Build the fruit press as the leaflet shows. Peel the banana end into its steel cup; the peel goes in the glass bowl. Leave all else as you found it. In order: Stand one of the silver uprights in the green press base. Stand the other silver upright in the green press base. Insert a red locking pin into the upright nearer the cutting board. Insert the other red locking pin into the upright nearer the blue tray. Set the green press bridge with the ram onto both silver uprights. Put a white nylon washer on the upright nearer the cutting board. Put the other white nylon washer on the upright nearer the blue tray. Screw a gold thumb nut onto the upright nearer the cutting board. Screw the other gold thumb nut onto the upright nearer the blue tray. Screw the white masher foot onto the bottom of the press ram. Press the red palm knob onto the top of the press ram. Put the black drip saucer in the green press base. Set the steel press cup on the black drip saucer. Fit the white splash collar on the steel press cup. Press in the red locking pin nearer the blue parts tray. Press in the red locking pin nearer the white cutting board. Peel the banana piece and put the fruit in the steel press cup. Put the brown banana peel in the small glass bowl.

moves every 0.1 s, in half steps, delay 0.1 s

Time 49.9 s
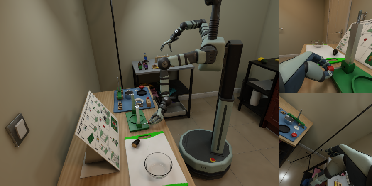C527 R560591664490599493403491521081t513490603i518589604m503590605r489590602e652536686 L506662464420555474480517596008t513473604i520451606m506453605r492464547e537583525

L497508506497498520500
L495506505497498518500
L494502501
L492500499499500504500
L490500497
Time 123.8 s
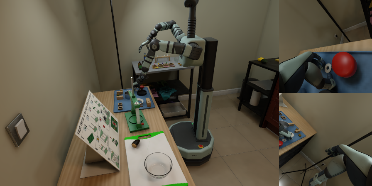C527 R505591672493599490401491489081t513490603i518589604m503590605r489590602e585537722 L479671603500600500588500453019t514483591i514438591m505463562r492466555e526559572

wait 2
L502500500
L502502498
L502504498
L502504498
L502506498
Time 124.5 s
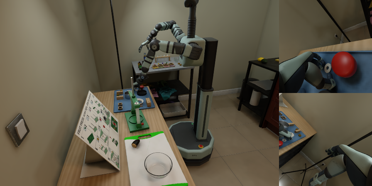C527 R505591672493599490401491489081t513490603i518589604m503590605r489590602e585537722 L479671603500600500588500453019t514483591i514438591m505463562r492466555e526559572

hold
Li500500501
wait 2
Lt500497500i500502501
L503504496t501495500i501505501
hold
L505504497i501505500
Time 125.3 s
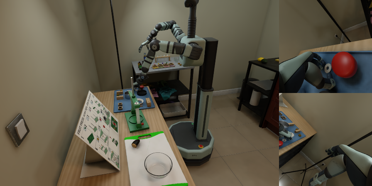C527 R504591672493599490401492489081t513490603i518589604m503590605r489590602e585537722 L479671603500600501588501453015t514480591i514441592m505463562r492466555e526560572

Lt500498500i500505500
Li500505500
Lt500498500i500505500
Lt500502500i500501500
Lt500499499i500502499m500500499
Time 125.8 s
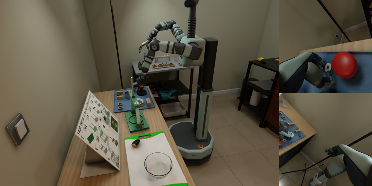C527 R505591672493599490401491489081t513490603i518589604m503590605r489590602e585537722 L479671603500600501588501453011t514478591i514445591m505463562r492466555e526560572

Lt500498499i500503499m500500497r500500497
Lt500496499i500504499
Li501504499m500500497
Lt501496499i501505499m500500497r500500498
Lr500500498
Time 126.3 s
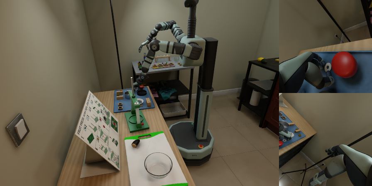C527 R505591672493599490401491489081t513490603i518589604m503590605r489590602e585537722 L479671603500600500588500453011t514477590i515445591m505463559r492466552e526560572

Lm500500497r500500498
L504502499
L504494499m500500498r500500498
L504484499m500500498
L502470498r500499498
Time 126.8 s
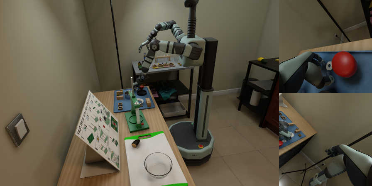C527 R505591672493599490401492489081t513490603i518589604m503590605r489590602e585537722 L479670603500600500588500453005t515474589i515449590m505463555r492466549e527558572

L503458490500498500500t500498500i500502500
L503446470500494500500t499503501i499498501m500500502r500499501
L501454464500492500500t500500501i500501502m500500508r500501508
L499476478t500497501i500503501
Lm500500506r500501505
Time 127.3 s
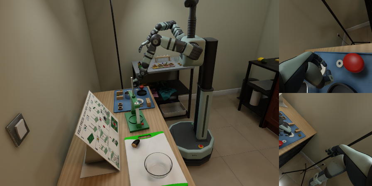C527 R505591672493599490401491489081t513490603i518589604m503590605r489590602e585537722 L479660598500600500590500457004t515473590i515450592m505463560r492466554e529549569

L500500498t500496500i501505500
Lt500496500i501505500
hold
Lt500497500i500503500
L504500501500502500500t500503500i499493500
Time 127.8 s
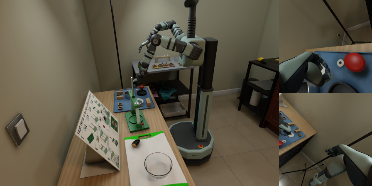C527 R505591672493599490401492489081t513490603i518589604m503590605r489590602e585537722 L479660598500600500590500457000t515468591i516456592m505463563r492466555e529549569

L503504507500508500500t500507500i499489500
L504508511500512500500t499511501i498487500
L504510513500512500500t499512500i498488500
L506510513500512500500t499509500
L506510513500514500500
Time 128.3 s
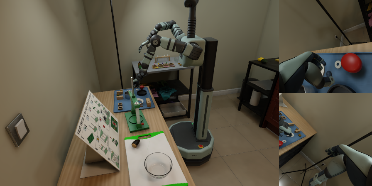C527 R505591672493599490401492489081t513490603i518589604m503590605r489590602e585537722 L480663601501600500586500449016t514481591i514440592m505463563r492466555e528551570

L506510513500514502500i500498500
L506510513502512502500
L506508513502512500500
L504508513500512500500
L504508511500510500500
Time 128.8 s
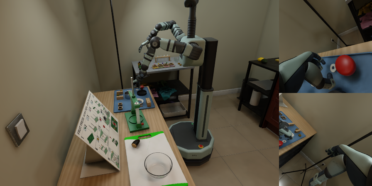C527 R505591672493599490401491489081t513490603i518589604m503590605r489590602e585537722 L480665605500600500580500439019t514483591i514438592m505463563r492466555e527554571

L503504505500506500500
hold
hold
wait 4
L502508498
L502518498
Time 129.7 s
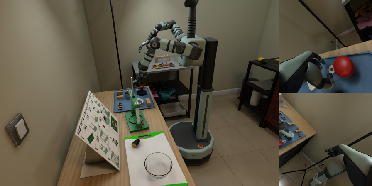C527 R505591672493599490401491489081t513490603i518589604m503590605r489590602e585537722 L481666606500600500578500437019t514483591i514438592m505463563r492466555e527556572

L502522498
L502518498
L502510498
hold
hold
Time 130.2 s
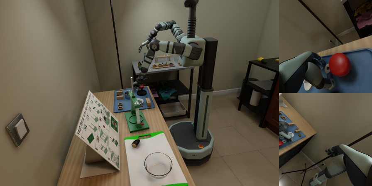C527 R505591672493599490401492489081t513490603i518589604m503590605r489590602e585537722 L481670606500600500578500437019t514483591i514438592m505463563r492466555e526559572

hold
L502500498
L502502498
L502504498
L502504498
L502504498
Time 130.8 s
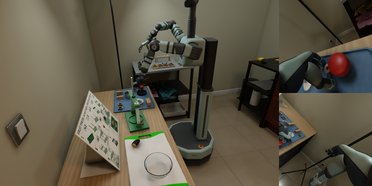C527 R505591672493599490401491489081t513490603i518589604m503590605r489590602e585537722 L481671606500600500578500437019t514483591i514439591m505463563r492466555e526560572

L502506498
hold
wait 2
Lt500496500i500503501
L502504498t500495500i500504501
Lt501495500
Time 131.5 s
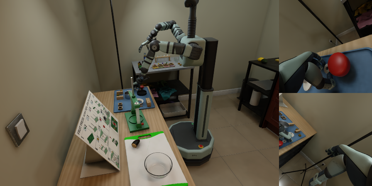C527 R505591672493599490401491489081t513490603i518589604m503590605r489590602e585537722 L480671606500600500578501437016t514481591i514440591m505463563r492466555e526560572

Li501505500
hold
L507502495t500498500i500505500
Li500505500
L505504497t500502500i500501500
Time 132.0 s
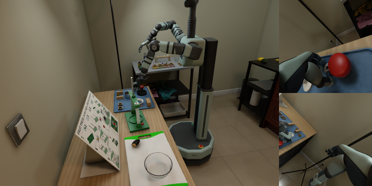C527 R505591672493599490401491489081t513490603i518589604m503590605r489590602e585537722 L480671606500600500578500437011t514478591i514444591m505463563r492466555e526560572

Lt500500499i500502499m500500499r500500499
Lt500498499i500502499m500500497r500500497
Lt500496499i500504499
Lm500500497
Lm500500497r500500498
Lr500500498
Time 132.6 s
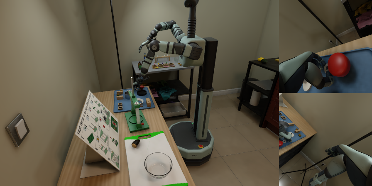C527 R505591672493599490401491489081t513490603i518589604m503590605r489590602e585537722 L481671606500600500578500437011t514477590i514444591m505463559r492466552e526560572

Lm500500497r500500498
L503498496
L503492496
L503484496i501504499r500499499
L502476498t501496499i501505499m500500499
